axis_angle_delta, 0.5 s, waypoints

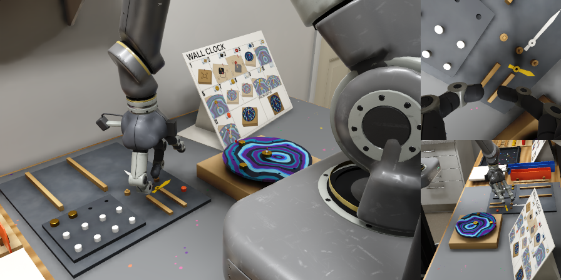R 544 35 72, 4 -6 -100, 63 -77 7, 19, tips 0 -22 158, 30 124 158, 0 20 160, -30 125 157. Base. Camera -107 379 529, 71 -55 -44, -62 -79 -1

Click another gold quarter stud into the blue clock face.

position: 6.1 16.3 -2.0; rotation: 0.02 0.02 1.00 28.3; gripper: 1.9; thumb: 0.0 0.0 0.0; index: 0.0 0.0 0.0; middle: 0.0 0.0 0.0; ring: 0.0 -0.1 0.1
base: 0.0 0.0 0.0
